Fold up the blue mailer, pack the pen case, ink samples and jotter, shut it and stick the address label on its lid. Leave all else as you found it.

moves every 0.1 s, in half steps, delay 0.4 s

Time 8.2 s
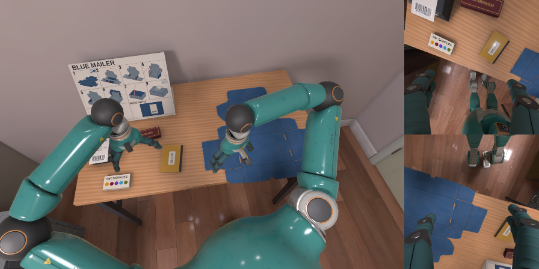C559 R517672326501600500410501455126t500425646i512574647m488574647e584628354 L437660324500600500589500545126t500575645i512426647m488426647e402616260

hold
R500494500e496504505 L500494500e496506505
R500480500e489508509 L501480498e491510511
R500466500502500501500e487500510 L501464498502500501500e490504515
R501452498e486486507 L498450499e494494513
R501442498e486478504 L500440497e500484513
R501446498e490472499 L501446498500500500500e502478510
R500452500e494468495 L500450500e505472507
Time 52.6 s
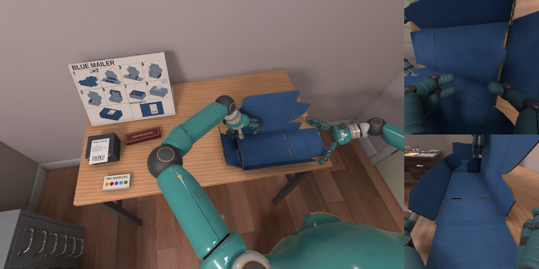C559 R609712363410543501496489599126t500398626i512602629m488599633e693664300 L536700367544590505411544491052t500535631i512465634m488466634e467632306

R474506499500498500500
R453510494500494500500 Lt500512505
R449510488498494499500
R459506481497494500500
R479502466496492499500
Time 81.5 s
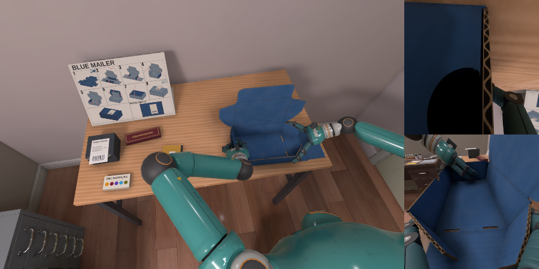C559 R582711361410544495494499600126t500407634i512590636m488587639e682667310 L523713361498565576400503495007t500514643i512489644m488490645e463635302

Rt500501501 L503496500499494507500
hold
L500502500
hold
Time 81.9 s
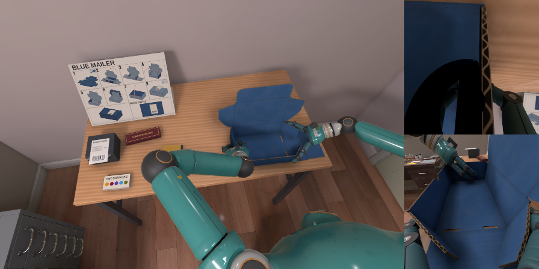C559 R581711361410544494494500600126t500407634i512590636m488587639e682667310 L523713360494570571400500491006t500513643i512489644m488490645e465633304

hold
hold
L498504496502496501500t500484493i500509497m500514495
L497506492505496504500t500488494i500506498m500511496
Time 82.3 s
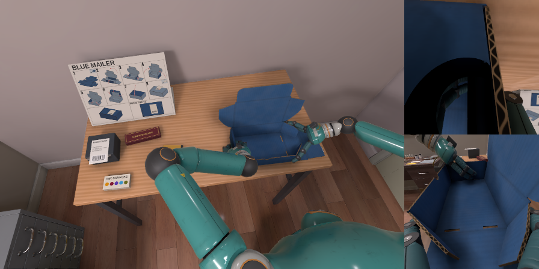C559 R582711362410544495494500600126t500408635i512590636m488587639e682667310 L523713360491569571401498490006t500513643i512489644m488491645e466633304

L498512493506496502500t500490496i500504499m500509497
Rt500499499i500502499m500505496 L498516496507498501500t500493497i500502499m500506498
Rt500502501i500498502m500499501 L498524496507498501500i500501500
Rt500499499i500501499m500501499 L497532497507498501500t500493497e508526506
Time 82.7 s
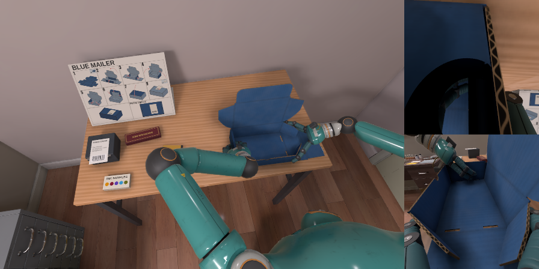C559 R581711361410544494494500600126t500408635i512590636m488587639e682667310 L522714359489568573401497489007t500514644i512489644m488491645e466634305

Rm500503497 L495540496509500502500t500494498i500501500m500506498
Rt500501501i500498502m500497502 L495546496513500503500t500494498
Rt500499499i500501499m500504497 L494548495t500494498i500500501m500505499
Lt500494498
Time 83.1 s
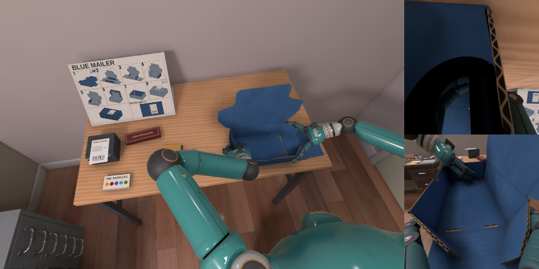C559 R582711361410544495494499600126t500408635i512591636m488588638e681667310 L522714359489566574401498488009t500515644i512488644m488490645e466635305

R499502504i500501499 L499502504500500500500
hold
Lt500493498i500502499m500507498
hold
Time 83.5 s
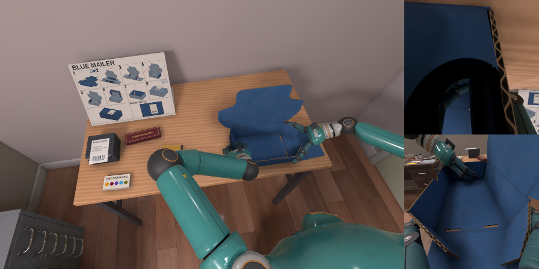C559 R582711361410544494494500600126t500408634i512591635m488589637e682667310 L523714359490567574401498488010t500516645i512488645m488490645e466635305

hold
Rt500502501i500498501m500499500 L500504500t500487494i500507497m500512495
Rt500505503i500496502m500496502 L500506500506500500500t500479489i500513494m500518491
Rt500502501i500499501m500499501 L500508500t500476487i500514493m500520490
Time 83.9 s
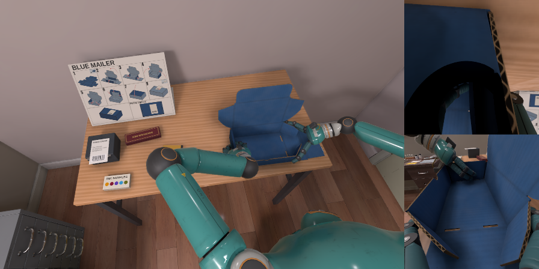C559 R582711361410544495494500600126t500407633i512592635m488592635e682667310 L523714359490568572401498488010t500515645i512487645m488490646e466634305

Rt500505503i500497502m500497502 L500510500504500501500i500511495
Rt500509505i500494503m500494503 Li500509496
Rt500510506i500493504m500493504 L501512498506502500500
L501512498508502499500
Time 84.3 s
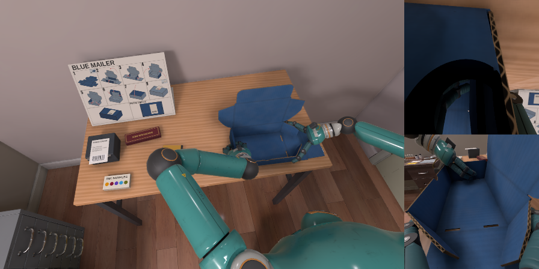C559 R582711361410544494494500600126t500408634i512590636m488590636e682667310 L523714359490567574401498488005t500514644i512492643m488492645e466635305

Ri500494503 L500514500m500518491
Rt500504503i500495503 L500516500508502499500
Rt500502501i500497502m500501499 Li500511495
Rt500500501i500498501m500503498 L500518500510502501500
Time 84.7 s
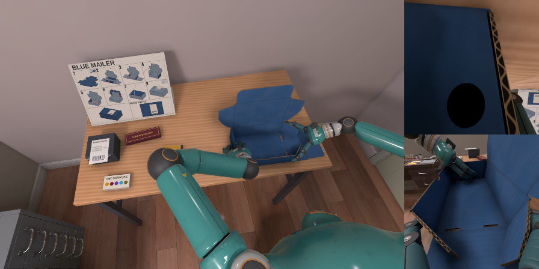C559 R582711361410544494494500600126t500412636i512588637m488585639e682667310 L523714359489567574401498488004t500513644i512492643m488493645e467635305

Rt500499500i500499501m500504498
L498520499513500500500
L498520499
hold
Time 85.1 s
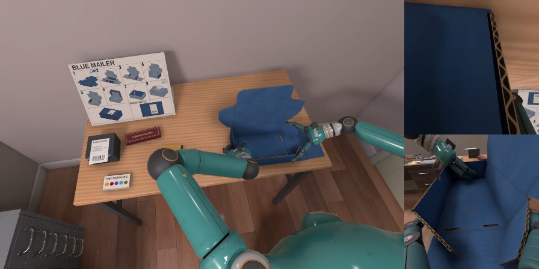C559 R582711361410544494494500600126t500412637i512588637m488584639e682667310 L523714359489567574401498488004t500513644i512493643m488493645e466635305

hold
hold
Ri500500501m500501500 L498524499t500482492i500507497m500514494
L498528499514502502500t500486494i500504498m500511495
Rt500501500 L498532499t500488495i500502499m500510496
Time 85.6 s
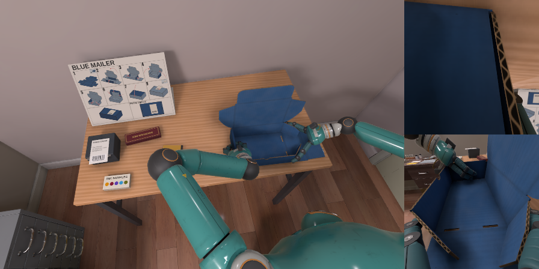C559 R582711361410544494494500600126t500410636i512588638m488588638e682667310 L523714359489566574401498487004t500513644i512493643m488493645e467636305

Ri500499500 L498534499t500490496i500501500m500508497
L496536499514500502500t500491497i500500501m500507497
L496534499t500492497
Lt500493498i500499500m500506498
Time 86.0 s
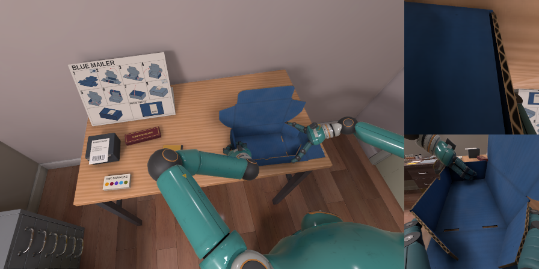C559 R582711361410544494494500600126t500410636i512588638m488589637e682667310 L523714359490566574401498488004t500514644i512492644m488492646e467636305

hold
Lt500494498m500505498
Rt500499500i500503498m500502499 Li500499500
R503498503500500497500i500495504m500493505 L497530497t500490496i500502499m500508496
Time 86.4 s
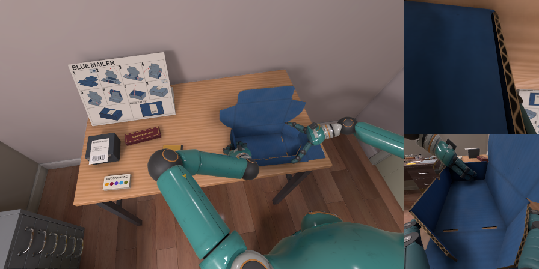C559 R582711361410544494494500600126t500409635i512588638m488589637e682667310 L523714360490567574401498488006t500514644i512491645m488492646e467636305

R516494500501498490500t500499499i500489507m500487508 L497524497512500502500t500482491i500509496m500515493
R525490498501496483500i500488508m500486509 L498520499509502502500t500477488i500513494m500519490
R529486496500496479500i500487506m500487506 L498518499
R528488495500498482500i500502499m500487503 L497518497
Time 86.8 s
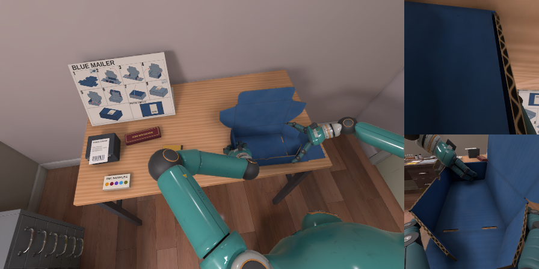C559 R582711361410544495494500600126t500408635i512588637m488589637e682667310 L523715360490567574401498488006t500514644i512490644m488492646e467636305

R518496497501498490500m500487501 L497518497510498501500
R510502501t500499500m500489500
R507502501i500499501m500499500
R507500501t500504502i500493503m500500501
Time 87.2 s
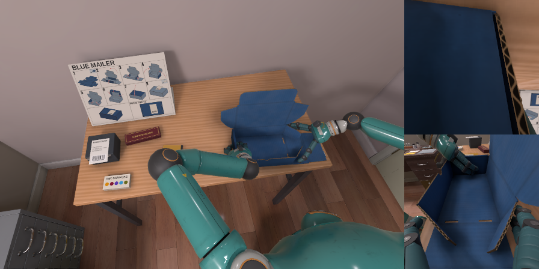C559 R587709360417555493492500600126t500408634i512577645m488574646e684660311 L524715360491567574401498489004t500512644i512492644m488491646e467636305

R507502501t500508504i500490504m500498501
R509502502t500508505i500492504m500495501
R509502502t500502503i500497502m500497499
R509500502t500507506i500492501m500498499
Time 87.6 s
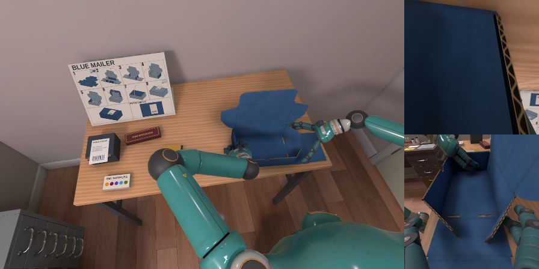C559 R590709360418557493491500600126t500407634i512581643m488564647e686657311 L524715360491567574401498489004t500512644i512492644m488491646e467636305

R509500502t500513507i500488500m500498499
R507502504t500520506m500497500
R506502502t500518503i500503499
R507502501t500513501m500498500
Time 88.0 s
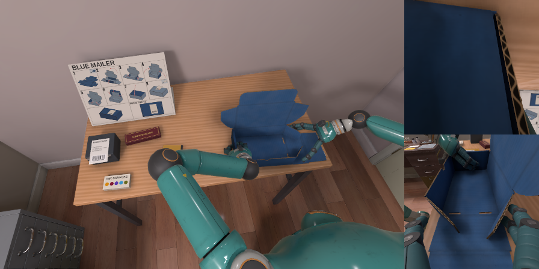C559 R592709360418557493491500600126t500414639i512573647m488561647e687657310 L524715360490567574401498489004t500512644i512492644m488491646e467636305

Rt500509500i500503500m500500499
R504502501t500507503i500486502m500491501
Rt500500499i500495500m500500499
R496502502t500500499i500496499m500501500
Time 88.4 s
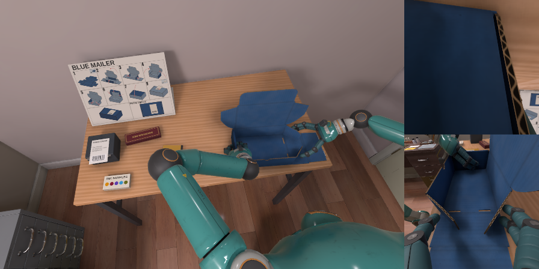C559 R594709360418557493491500600109t500436646i512567647m488558647e688657309 L524715360491567574401498489004t500512644i512492644m488491646e467636305

R482502500t500500498i500504499
R469500497t500505501i500495501m500496501
R463500497t500504501i500495501m500492500
R460500497i500494501e483498517
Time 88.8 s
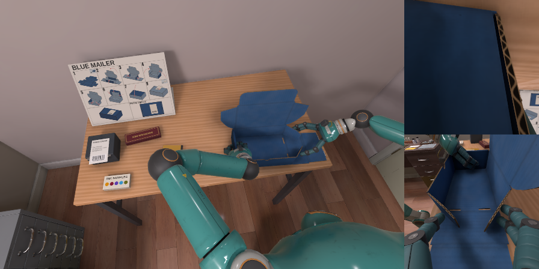C559 R594709360418557493491500600100t500441646i512561647m488554647e688657309 L524715360490567574401498489004t500512644i512492644m488491646e467636305

R460500495t500503500i500494501m500499500
R456500494t500504500i500492501
R456502496t500502500i500496500m500503500
R459502496t500499500m500503500
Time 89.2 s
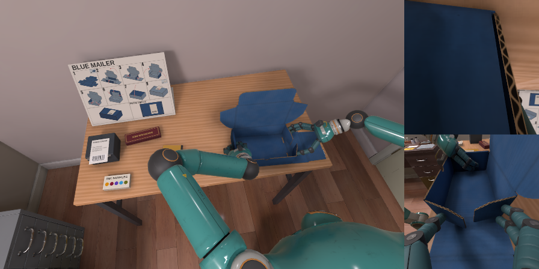C559 R589709360418557494492500600095t500444646i512561647m488551647e686658310 L523715359490567574401498488004t500513644i512492643m488492646e467636305

R461500496m500503500
R463500497t500497500i500503500m500503500
R462500499t500497500
R467502498t500497499i500503499
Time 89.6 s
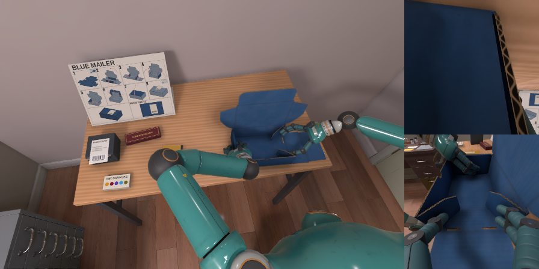C559 R579709359418557493491500600088t500448646i512553647m488552647e681658315 L523715360490567574401498488004t500512644i512492643m488492646e467636305

R483502501t500497499m500502500
R500502503
R521500503i500502500
R537500506
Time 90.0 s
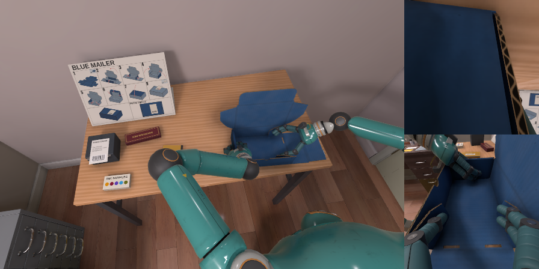C559 R573709358418557493491500600092t500446646i512554648m488555647e678659317 L523715360490567574401498488004t500512644i512492643m488492646e467636305

R543502505e523490485
R544504506
R542502507t500498500
R543502505
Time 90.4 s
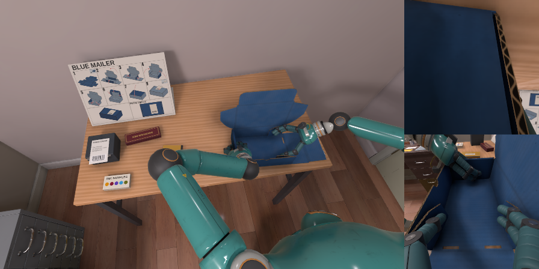C559 R574709359418557493491500600094t500444646i512555647m488556647e678659317 L523715359490567574401498488004t500512644i512492643m488492646e467636305

R543500505
R537500506i500502500 L497518497
R519502503t500499500m500501500
hold
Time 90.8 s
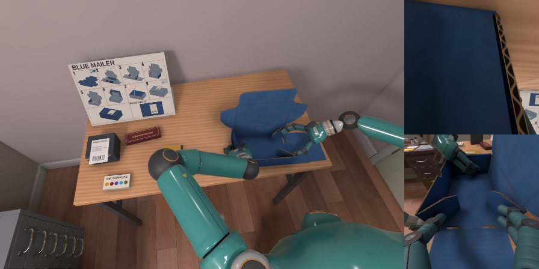C559 R584709359418557493491500600095t500444646i512555647m488556647e683658313 L523715359490567574401498488004t500512644i512492643m488492646e467636305

hold
hold
L499500502500500500500
hold
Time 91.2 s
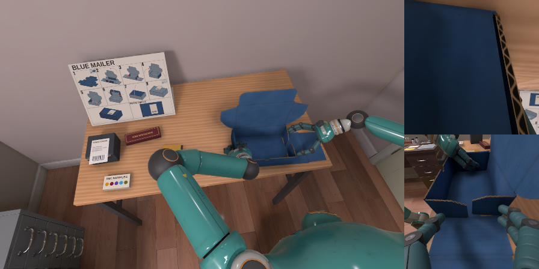C559 R590709360418557493491500600097t500442646i512556647m488556647e686657310 L524715359490567574401498488004t500512644i512492643m488492646e467636305

hold
hold
L500502500
R500502500 L500504500
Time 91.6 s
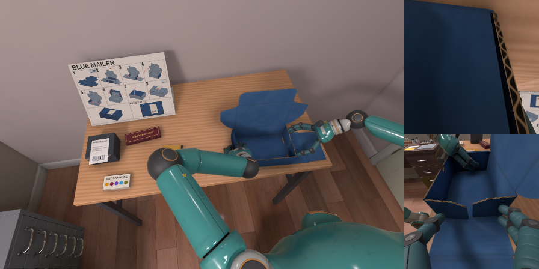C559 R590709360418557493491500600098t500442646i512557647m488557647e686657310 L523714359491569571401498489004t500512644i512492644m488492646e467635305

L500512500506500500500
L500518497
L500520497506500500500
hold
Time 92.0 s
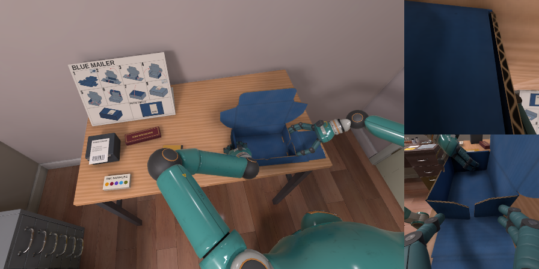C559 R590709360418557493491500600098t500442646i512557647m488557647e686657310 L523714360490568573401498488004t500512644i512492644m488492646e467636305

L497520497
Ri500501499
R502500501t500504499i500499499m500498499
R513498503511492496500t500513500i500490500m500490500
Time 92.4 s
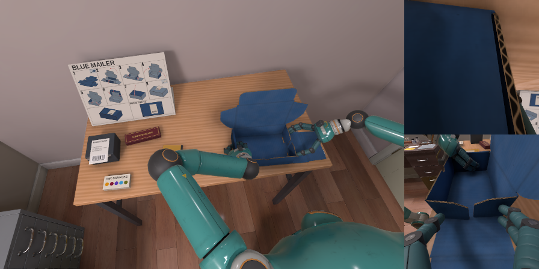C559 R590709360418557493491500600098t500442646i512557647m488557647e686657310 L524715360491567573401499488004t500512644i512492644m488492646e467636305

R529494506522484490500i500488500m500489500
R535492506526478488500i500488500m500488500
R533494504526476491500t500504500i500489500m500489500
R529496506526476491500t500503500i500495500m500496500
R526496506525476490500t500505500i500496500m500496500
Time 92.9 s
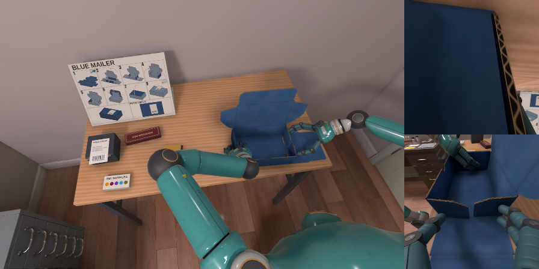C559 R591709360419558493489497599090t500446645i512554647m488554647e686657310 L524715360491568573401499488004t500512644i512492644m488492646e466636305

R522496505522474490500t500497500i500498500
R520496504522474490500t500507499i500490499m500490499
R520498504522474490500t500501500i500499500m500499500
R520498504522472490500t500511499i500494499m500494499
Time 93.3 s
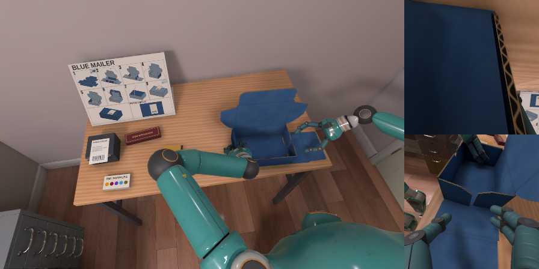C559 R599708361426567492469477592068t500456646i512541647m488541647e688653309 L524715360491568573401499488004t500512644i512492644m488492646e466636305

R517498504521472491500t500501500i500503500m500503500
R516498503521472491500
R516500503521472491500e499486504
R515500505521472491500
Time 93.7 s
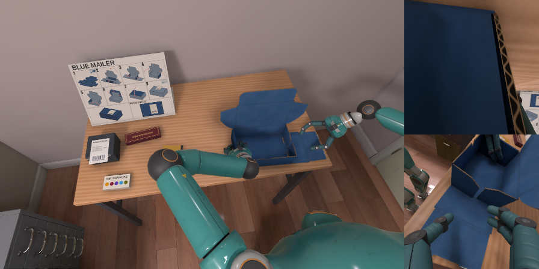C559 R604707361432573489452467581059t500459645i512535646m488535646e688651310 L524715360491568573401499488004t500512644i512492644m488492646e466636305

R513498503521472491500
R514500502521472491500
R514500502521472491500
R516498503521472491500
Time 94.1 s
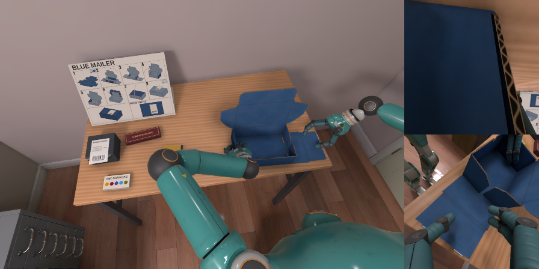C559 R608707362440579488434459563059t500461645i512537646m488538646e688649311 L524715360491568573401499488004t500512644i512492644m488492646e466636305

R516498503521472491500
R514500502521472491500
R513500503522472490500
R513498503522472490500
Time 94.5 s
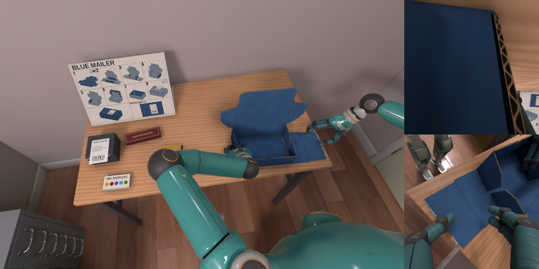C559 R612707362448585489420456540060t500461645i512538646m488538646e688648311 L524715360491568573401499488004t500512644i512492644m488492646e466636305

R514500502519472490500
R514500502518474492500
R510500501512482495500
hold
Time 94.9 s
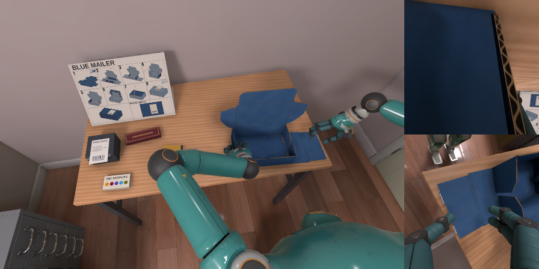C559 R615706363456589492411457514060t500461645i512538646m488538646e689646311 L524715360491568573401499488004t500512644i512492644m488492646e466636305

hold
hold
R498516499 L494518498508500491500
R500530494e501504498 L491518498509500484500
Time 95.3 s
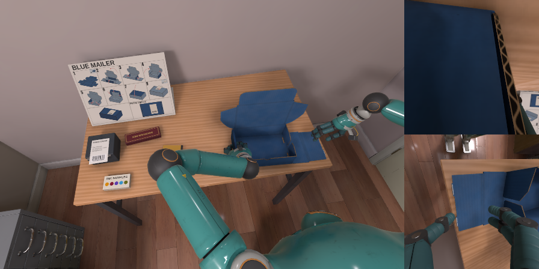C559 R618706363462593497408462492060t500461645i512538646m488538646e690644310 L524715360491568573401499488004t500512644i512492644m488492646e466636305

R501538493 L491518498509500489500
R498532493 L494518498508500497500
R484522494
R470506495
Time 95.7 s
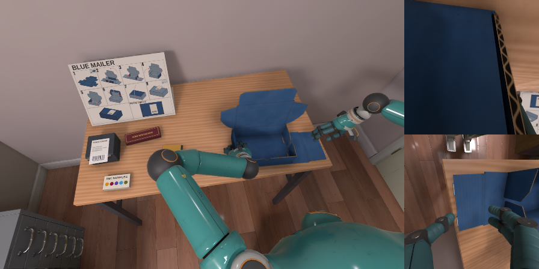C559 R618707363463593497408462492060t500461645i512538646m488538646e690645310 L524715360492568573401501488004t500512644i512492644m488492646e465636304

R463500497
R457496498
R456478496500500500500t500508500
R454454495t500515500 L497520497507500501500
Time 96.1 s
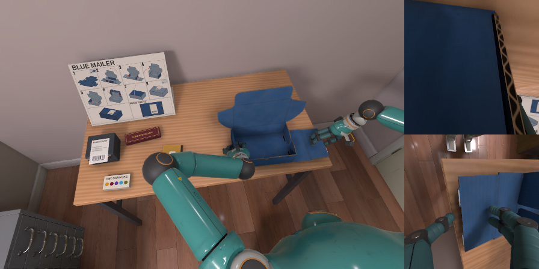C559 R617714361462593497408462492060t500461645i512538646m488538646e690647309 L523715360496568573401507488004t500512644i512492644m488492646e463637303

R454432495t500516500 L498520499506500508500
R457432495499500504500t500514500 L501520498505500515500
R453436497498500506500t500511500 L501520498508502512500
R449440498498500506500
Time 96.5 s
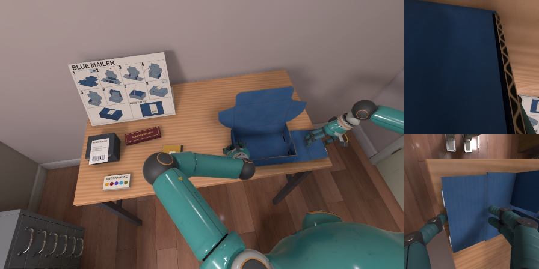C559 R611712360465593497407464492072t500448645i512538646m488538646e687647313 L523715360496568573401506488004t500512644i512492644m488492646e463637303

R443446496499500507500e472482523
R439454495t500502500 L498518499507500501500
R431464494499500504500t500501500
R427474496499500504500t500499500
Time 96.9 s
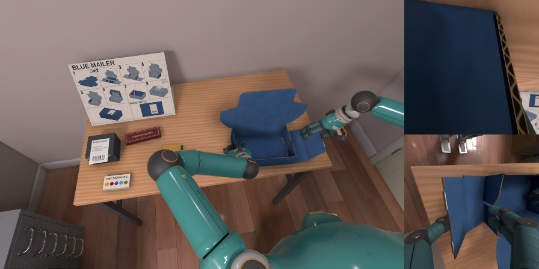C559 R602697359463593497408463492058t500463645i512538646m488538646e683643316 L523715360490567573401499488004t500513644i512492643m488492646e466637305

R426486494t500498500
R424498493499500502500t500498500
R424510493t500498500
R430520496t500498500
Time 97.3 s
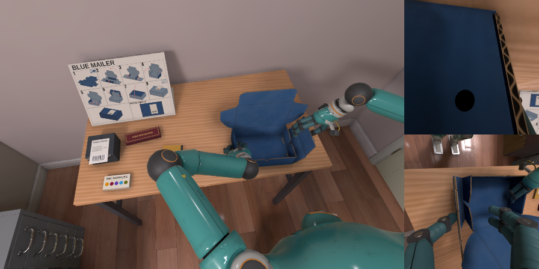C559 R589687358459591497409459492055t500465645i512538646m488538646e676640322 L523715360491567573401499489004t500512644i512492644m488492646e466637305

R457516498t500499500e468504512
R484508500
hold
Rt500503500
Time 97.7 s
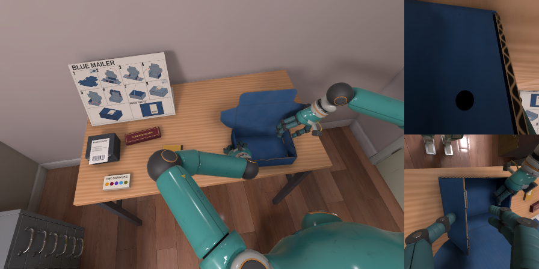C559 R572686357458591496409458493059t500461645i512538646m488538646e664642328 L523715360491567573401499489004t500512644i512492644m488492646e466637305

R504502501
R530496505t500503500
R556490508t500503500
R569490509
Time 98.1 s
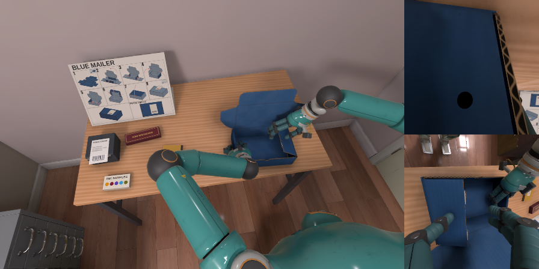C559 R567687356458591496409458493062t500459645i512538646m488538646e660642330 L523715360491567573401499489004t500512644i512492644m488492646e466637305

R570496507
R566504509501500498500t500500501
R562514508500500497500t500499500
R556522508500500497500
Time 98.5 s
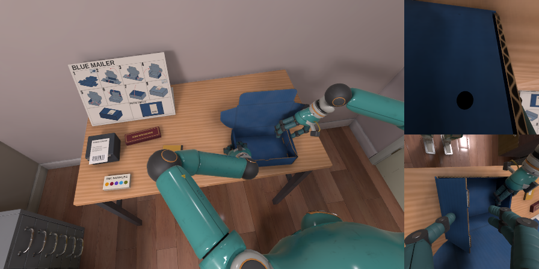C559 R575686357458591496410458493059t500462645i512538646m488538646e665642328 L523715360491567573401499489004t500512644i512492644m488492646e466636305

R549524508500500497500e531496479
R542526507500500497500t500499500
R537528506500500497500
R533530504500500497500
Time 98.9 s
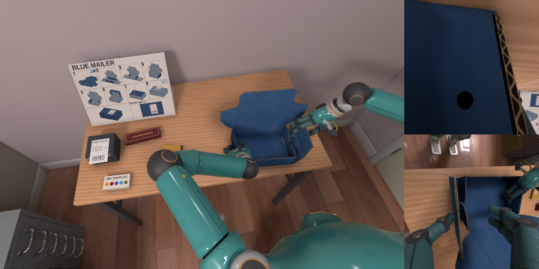C559 R590687358459591497409459492059t500461646i512538646m488538646e676641322 L523715360491567573401499489004t500512644i512492644m488492646e466636305

R529524506
R527490505
R530452505500500503500
R546440505499500510500
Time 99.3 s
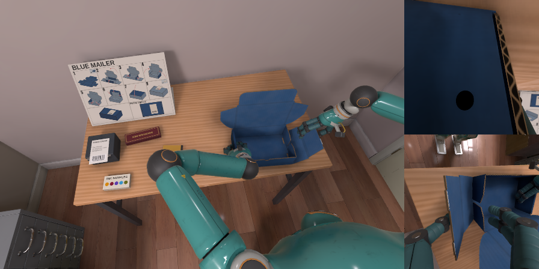C559 R599693359461592497408461492060t500460646i512538646m488538646e682641318 L523715360491567573401499489004t500512644i512492644m488492646e466637305

R564454508499500517500
R579492518502500523500
R584530525509498526500e549504439
R571560531516498527500e539518449
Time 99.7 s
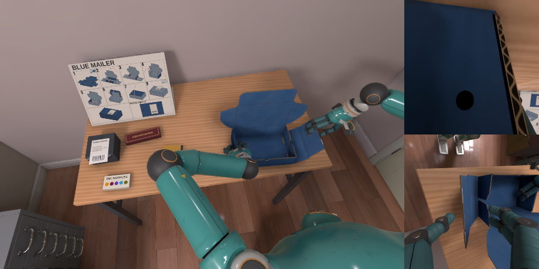C559 R607686360458591497410458492060t500460646i512538646m488538646e688638312 L523715360491567573401499489004t500512644i512492644m488492646e466637305

R551570536522498524500e526530464
R527552523514500515500
R509516511506500505500
hold
